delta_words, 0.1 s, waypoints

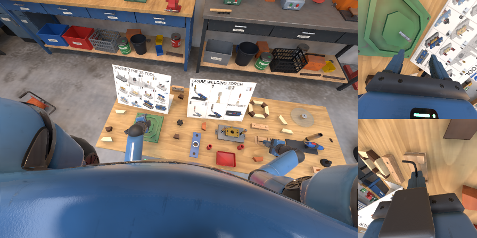R 595 886 250, -2 84 55, -14 54 -83, 4. L -213 786 371, -2 77 64, -19 -63 75, 65. Base. Camera 923, 0 90 44, 100 0 0

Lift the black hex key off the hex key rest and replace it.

R down 9 tipaway 0 close 4 L right 1 tipaway 0 B500500500
